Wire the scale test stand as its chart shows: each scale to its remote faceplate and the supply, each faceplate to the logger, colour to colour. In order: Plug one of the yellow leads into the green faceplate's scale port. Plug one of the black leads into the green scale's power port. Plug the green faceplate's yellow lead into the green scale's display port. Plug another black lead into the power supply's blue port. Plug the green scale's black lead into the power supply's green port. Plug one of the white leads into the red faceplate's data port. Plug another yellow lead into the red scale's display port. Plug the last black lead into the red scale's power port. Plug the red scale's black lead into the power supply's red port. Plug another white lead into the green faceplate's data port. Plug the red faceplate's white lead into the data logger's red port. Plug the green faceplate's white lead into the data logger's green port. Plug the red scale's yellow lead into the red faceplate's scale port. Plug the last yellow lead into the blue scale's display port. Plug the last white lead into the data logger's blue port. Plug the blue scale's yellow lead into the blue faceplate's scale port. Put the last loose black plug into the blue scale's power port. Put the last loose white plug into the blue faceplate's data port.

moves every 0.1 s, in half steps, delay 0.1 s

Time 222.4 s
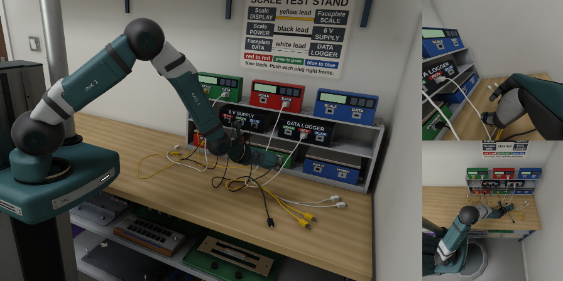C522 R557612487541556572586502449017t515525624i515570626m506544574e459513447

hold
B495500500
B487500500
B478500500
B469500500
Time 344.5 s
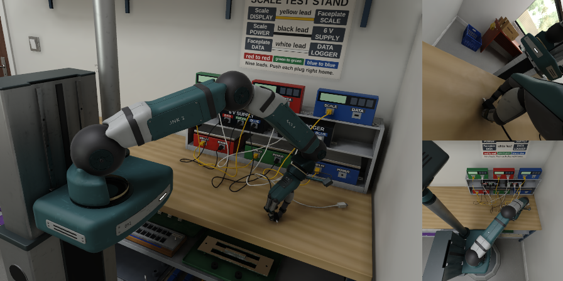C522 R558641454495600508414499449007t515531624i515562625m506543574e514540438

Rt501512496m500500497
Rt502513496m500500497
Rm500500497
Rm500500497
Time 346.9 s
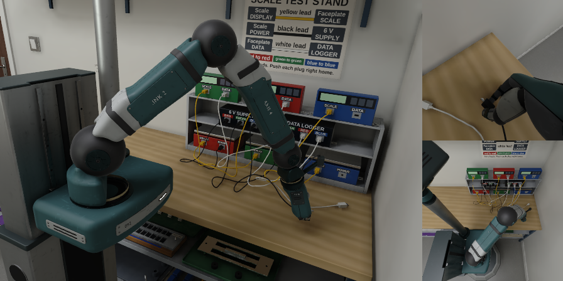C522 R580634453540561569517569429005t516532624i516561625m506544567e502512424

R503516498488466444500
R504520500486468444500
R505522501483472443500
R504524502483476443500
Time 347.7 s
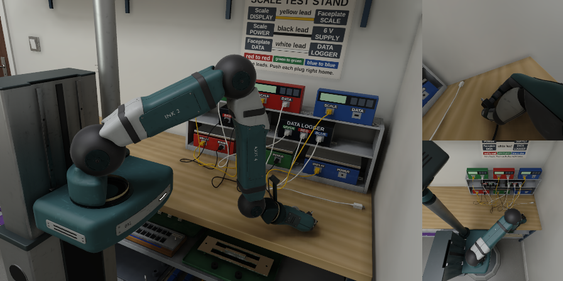C522 R582641454551543574580508440006t517532624i516561625m507544567e516534426

R500506500497498488500
R500504500500500496500
hold
hold
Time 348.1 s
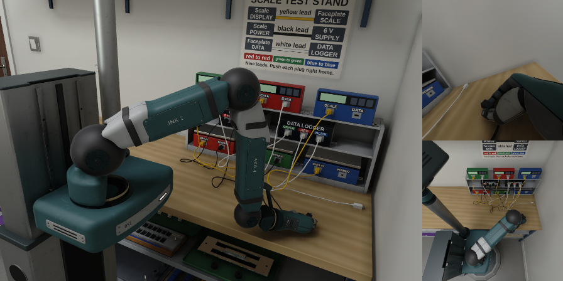C522 R582642454553541574581500442006t516532624i516560625m507544567e517536427

hold
hold
hold
hold
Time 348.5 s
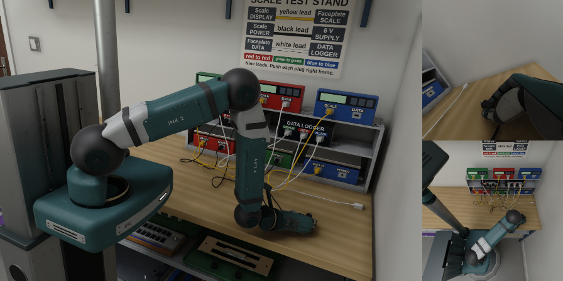C522 R582642454553541574581500442006t516532624i516560625m507544567e517536427

hold
hold
hold
hold
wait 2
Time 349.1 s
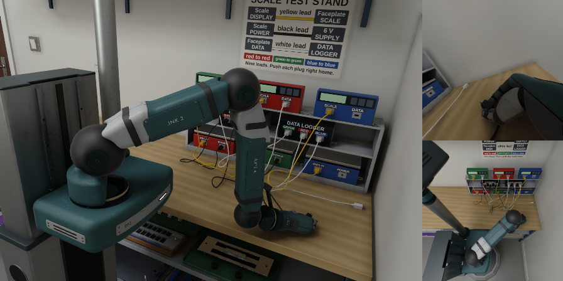C522 R582642454553541574581500442006t516532624i516560625m507544567e517536427

hold
hold
hold
hold
R500490500t499506499i501495499
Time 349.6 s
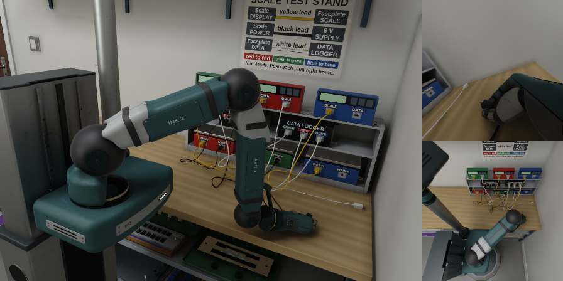C522 R582642454553541574581500442006t516532624i516560625m507544567e517536427

R503478501t499510498i501491498m500500499
R513460506496498500500t499506498i501494498m500500498
R526442513491496501500t500507498i501493498
R544430521487494501500m500500498
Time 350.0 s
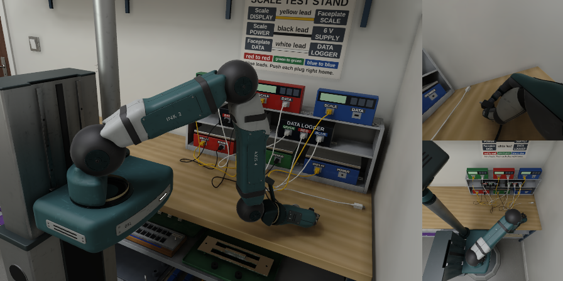C522 R585634455552543574582499443005t515533624i516560625m507544566e513529426

R563428528482492501500
R574440540480490502500t501508498i501492498m500501498
R579460549480488502500t501510497i501491497
R584482558479488500500t502511497i502490497
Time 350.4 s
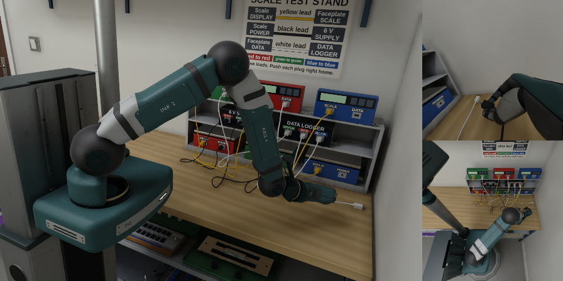C522 R600622463546554571586492450005t515533624i516560625m507545564e509522427

R584502565482486501500t502513496i502488496
R576516576488488500500t502514496i502487496m500500499
R566524577493488500500
R552528574496490500500
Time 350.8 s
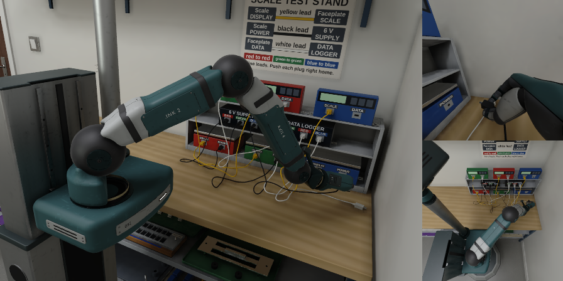C522 R617625479539561569591488459004t515534624i516560626m507545563e514534433

R540526569499492498500
R528522560502494499500
R520516551502494499500
R517510541
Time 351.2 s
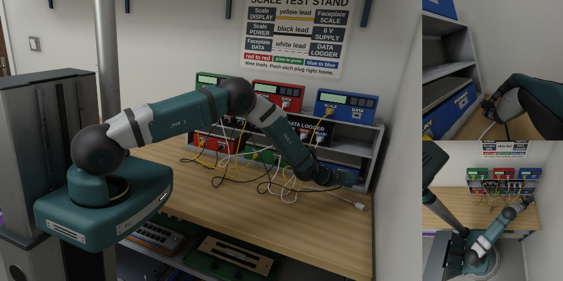C522 R624629493535561571593488465004t515534624i516560626m507545563e516546438

R514508536500496500500
R509506527
R506504518500498500500
hold
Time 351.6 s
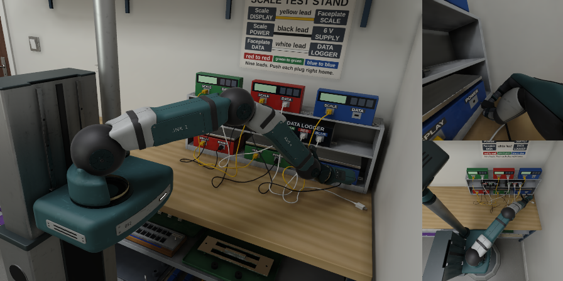C522 R626631499533562571594488467004t515534624i516560626m507545563e517551441

R501502502
hold
R500500500
hold
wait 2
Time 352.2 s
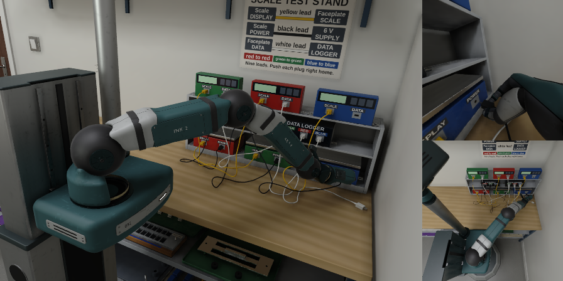C522 R626631500533561571594488467004t515534624i516560626m507545563e517552441

hold
R501498502501502513500
R503496505502506527500
R503496505502508531500
R502498503500508528500
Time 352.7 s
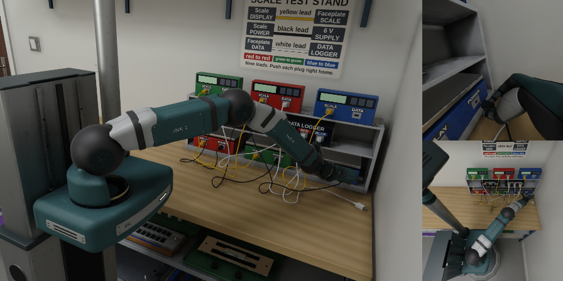C522 R626631501526565571593503463004t515534624i516560626m507545563e517551441

R501498502499504519500
R500498500499502510500
R500498500
hold
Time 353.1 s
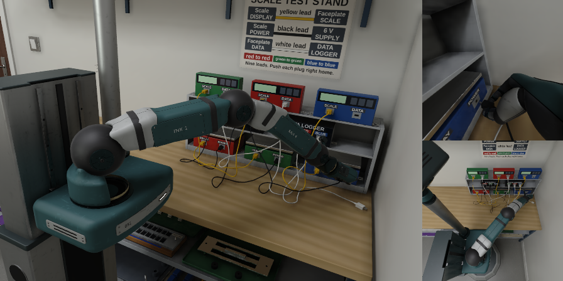C522 R626630501521568570591512461004t515534624i516560626m507545563e517552441

hold
hold
hold
R502498499
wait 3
Rt503513496i502486495
hold
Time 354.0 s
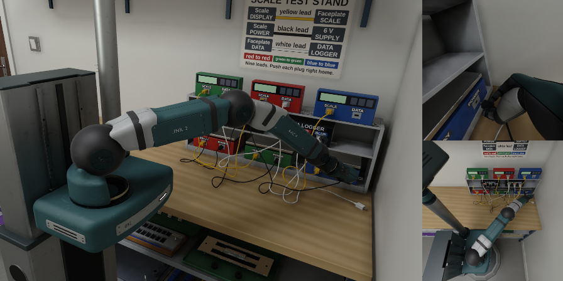C522 R627630501522568570591511461004t515534624i516560626m507545563e517552441

R501500502498500508500
R506498506493500520500
R505498509492500518500
R504500507
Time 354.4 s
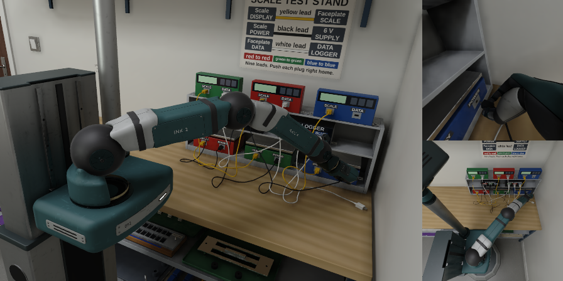C522 R627630502516572568590518460004t516534624i516560626m507545563e518556442

R503498505
R502500503
R503498505
R503498505
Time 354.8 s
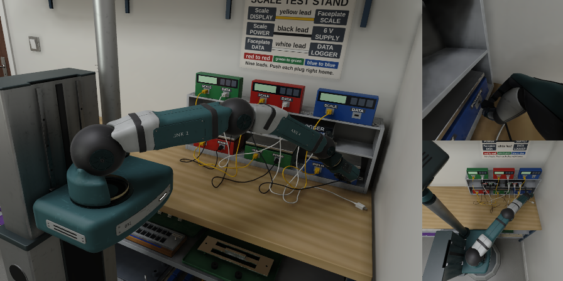C522 R628630503514572567590519460004t516534624i516560626m507545563e518558442

R503500505
R502502503500500500500
hold
hold
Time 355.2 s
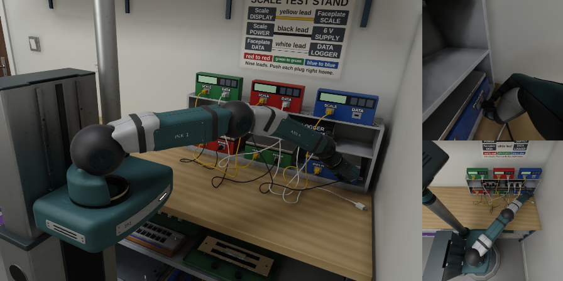C522 R628630504514572568590520461004t515534624i516560625m507545563e518559442

R502500503509510504500t503516495i503484494
R501502506517518509500t505525490i505475489
R501502506513514506500t505526489i505474488
Rt506527488i505473487
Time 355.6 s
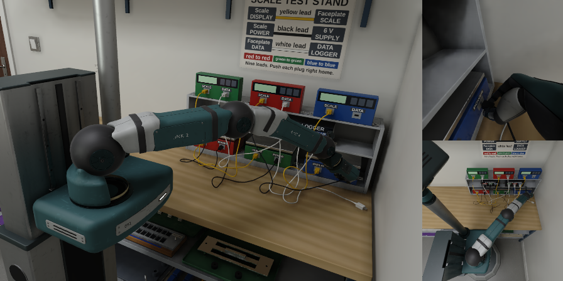C522 R628631504516568571586526455003t514534624i516559625m507545563e518560443

R501500506t506527489
R503500510
R503498512
R503498517502498499500
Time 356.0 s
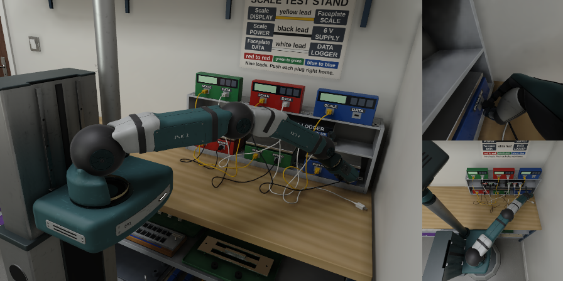C522 R628631504517567572585527455002t513535624i516559625m507545563e518561443

R503498517
R502498520
Rt509526489
R499500514
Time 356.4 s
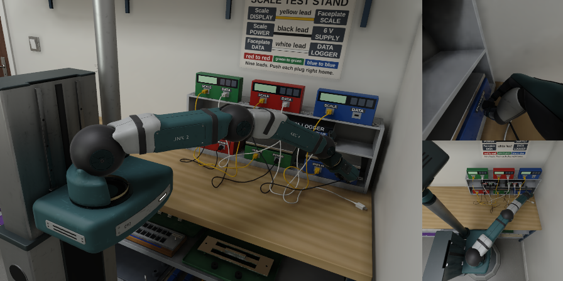C522 R629630506517567572585527455002t513536623i516560626m507545563e518563443

Rt505525490i505471487
R500500512
hold
hold
R501502509t505519493i504477491
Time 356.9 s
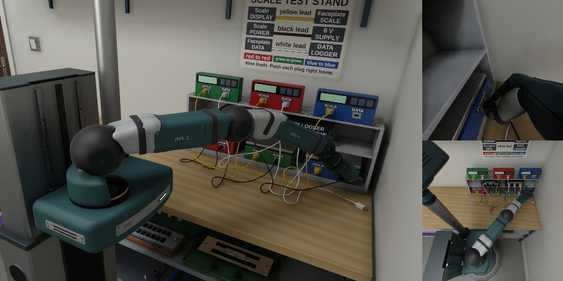C522 R629630506517567572585527455002t512536623i515560626m507545563e518563443

R503500505500500500500t501506498i501492498
R502500503t500499500i500501500
Rt500497500i499503500
Rt501495500i500505500
R500500500t502498500i500501499m500500502
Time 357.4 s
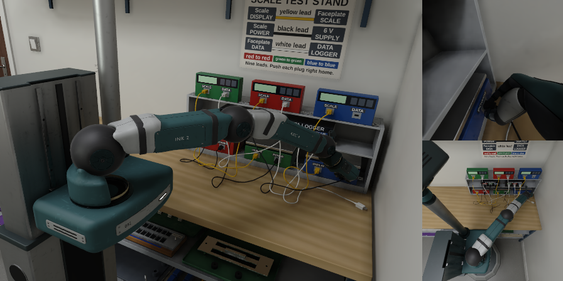C522 R629630506517567572585527455007t511533623i515564626m507545563e518563443

R499498494t502492500i500506499
R499494487500502500500t502493501m500499507
R496488477t502494501i500504500m499499504
R493484467500502500500m499499508
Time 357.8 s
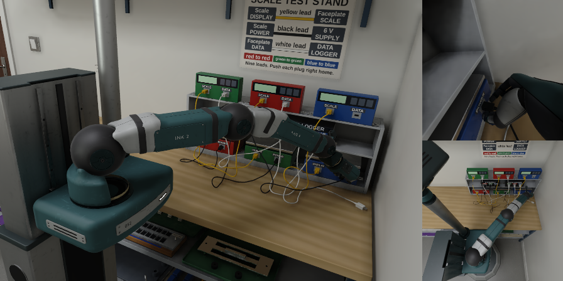C522 R629629503517567572585527454016t514526624i515569625m507544568e518559442

R490476455496502498500m500500502
R489476446492498498500t501499500m500500502
R488476440489496497500m500500502
R490478434486494496500t501498500i500502500m500499503
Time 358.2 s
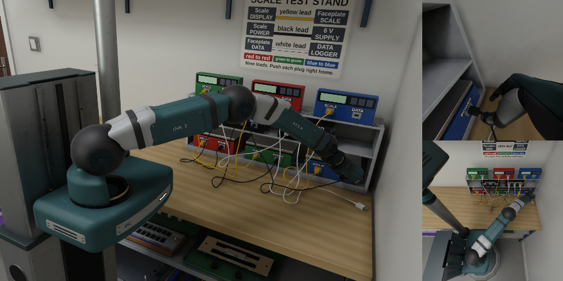C522 R627624492519570569586523453017t515524624i515570625m506544571e517545437

R485482435484492496500m500500502
R481486432484492496500m500500502
R469488423482492497500t500499500
R459488410479490496500
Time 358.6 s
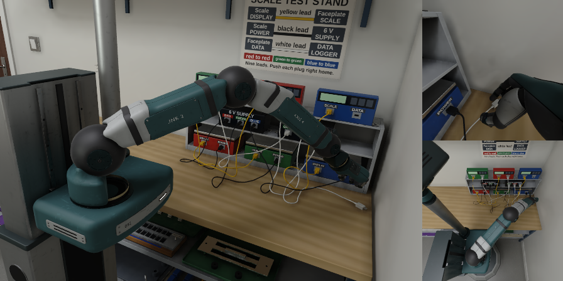C522 R622621476518577561589514456020t515523624i515572625m506543574e514533431

R453486403476488495500
R452488401476488495500
R458490408472484495500
R471492429467478496500
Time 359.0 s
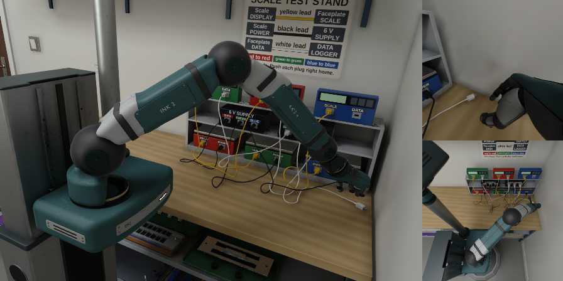C522 R612619455516587547593502464020t515523624i515572625m506543574e508520422

R497496471459462494500
R525500511451448491500
R545504546445436488500
R555508563442430487500
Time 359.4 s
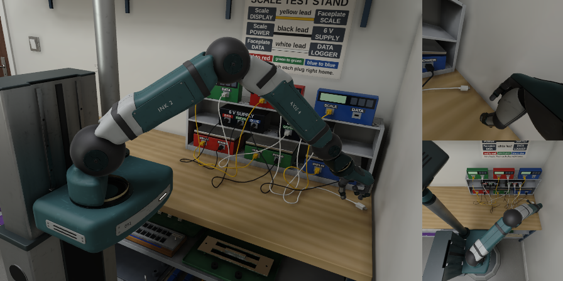C522 R616619454510598519599489502020t515523624i515572625m506543574e510523423

R556508569441426486500
R555510570443428485500
R551516568447432484500
R543526558453440483500
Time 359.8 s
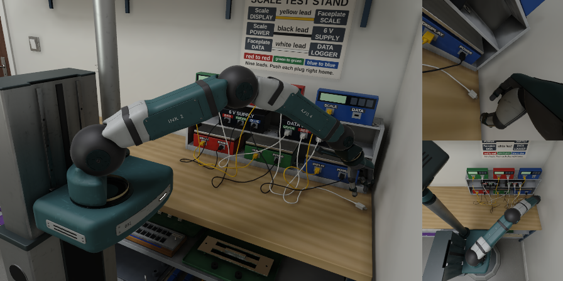C522 R628622467520597483582493557020t515523624i515572625m506543574e517541431

R529546541467456487500
R517562525482474492500
R509556511
R502540503499498498500
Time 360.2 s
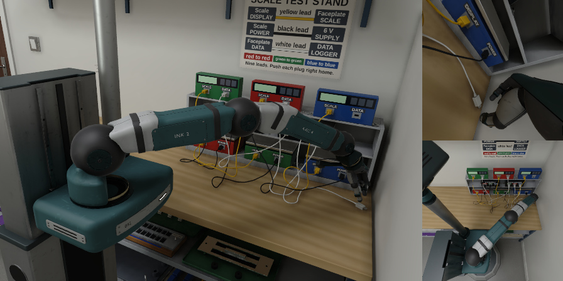C522 R633633473530591473567500574020t515523624i515572625m506543574e521558435

R500520500
hold
hold
hold
hold
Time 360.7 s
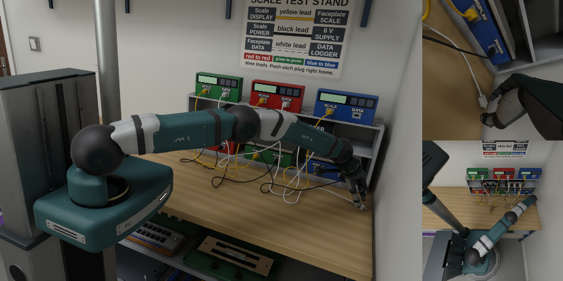C522 R633635473530591473567500574020t515523624i515572625m506543574e521560435

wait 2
R498502501497494495500
R499504503494488490500
R500506507489482481500
R499508510484476472500
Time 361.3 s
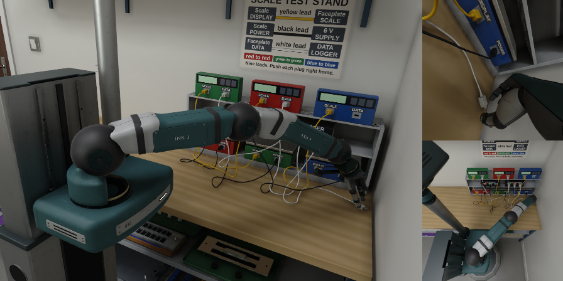C522 R633636474537588472562499578020t515523624i515572625m506543574e520557436

R500510512481472467500
R500512512477472465500
R501514509479476468500
R500516507485482474500
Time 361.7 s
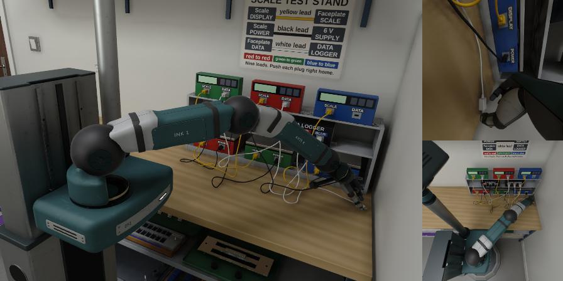C522 R634638476563572470545498589020t515523624i515572625m506543574e519554437

R500518504491490484500
R501518502496496493500
R500514500498498497500
R500508500t500505500i500495500
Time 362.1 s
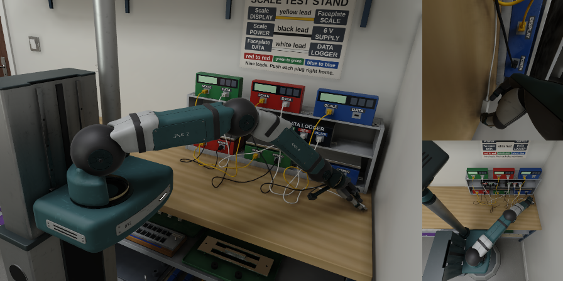C522 R635641477572563470538500592020t515523624i515572625m506543574e519557438

R500504500
hold
Rt501504500i500495500
Rt500504500i500495500
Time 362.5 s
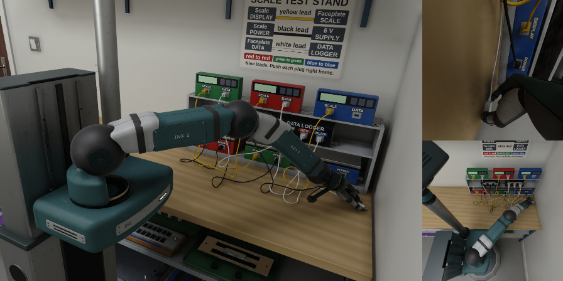C522 R635642477572562470538500592014t515527624i515568625m506543574e520558438

Rt500504500i500495500
Rt500504500i500494500
Rt501504500i501494500
Rt501505500i501493500
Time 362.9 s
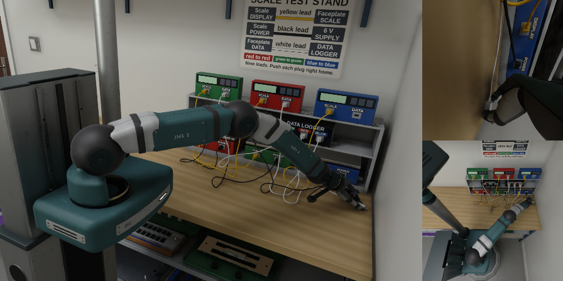C522 R635642477572562470538500592008t514530624i515564626m506543574e520558438

Rt501503499i501495498
Rt501508497i502490496m500500498
Rt501513495i502486494m500500497
Rt502514495
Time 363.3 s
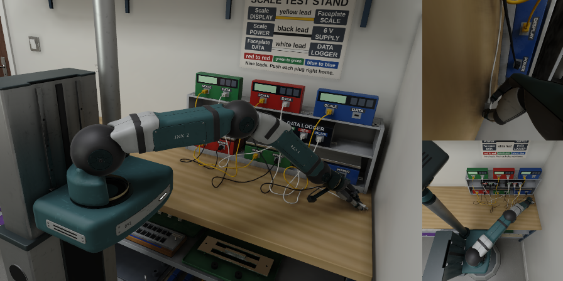C522 R635642477572562470538500592005t515532624i516560625m506543573e520558438

Rt502514496i502488496m500500497
Rm500500497
Rm500500497
Rm500500497
R500500500
R500492500m500500497
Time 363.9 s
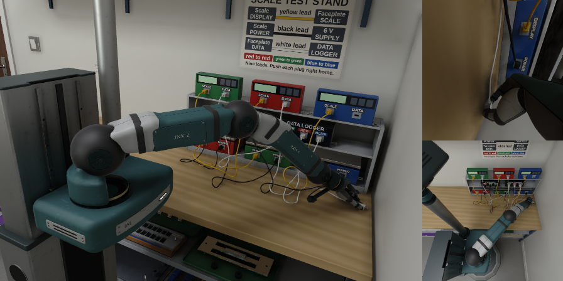C522 R635642477572562470538500592004t515533624i516559625m507544568e520558438

R499480498503502501500t502511497i502490497m500500497
R493462495513508502500t502507498i501494498m500500497
R484452488526514501500t501505499i500496499
R474446483544524500500m500501498
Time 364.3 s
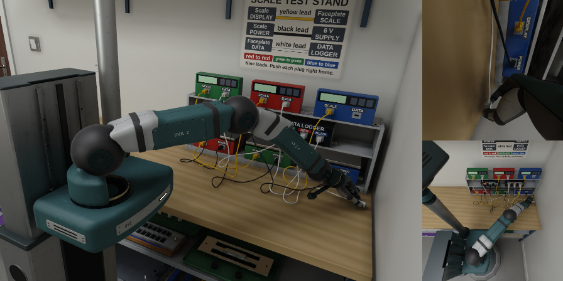C522 R634636476571565472542494591005t515532624i516560625m507544565e518550437

R466448478558530501500m500501499
R462450474567530500500t501507498i501494498
R462450474572530500500t501508498i501493498
R464448474573526499500t501509497i501491497
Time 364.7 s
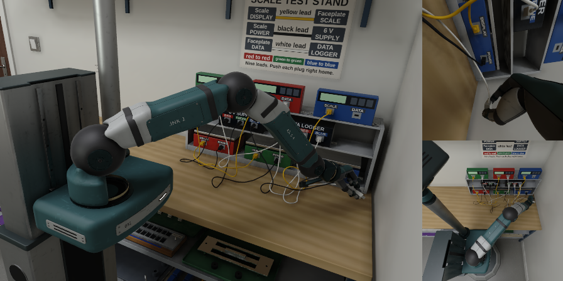C522 R626625472566574489559457568005t515532624i516560625m507545564e514535433

R469444474574524501500t502511496i502491497m500500499
R474442476576520500500t502512496i502489497
R478440478576516500500t502513496i502488496
R481440479575512498500
